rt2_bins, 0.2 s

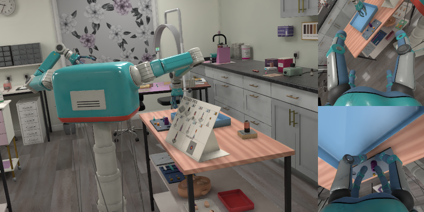R 448 -362 132, 0 1 -100, -62 78 1, 29, tips 0 -21 123, 21 0 123, 0 21 123, -21 0 123. L 389 222 433, 9 -76 -64, -96 -23 14, 126, tips 0 73 123, 73 0 123, 0 -73 123, -73 0 123. Base. Camera -1762 -783 658, 95 24 -22, 22 -97 -9

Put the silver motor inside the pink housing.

0 138 150 127 128 126 157 196 128 128 128 128 128 128 128 128 128 128 128 128 128 128 128 128 128 128 0 128 128 128 128 128 128 128 128 128 128 128 128 128 128 128
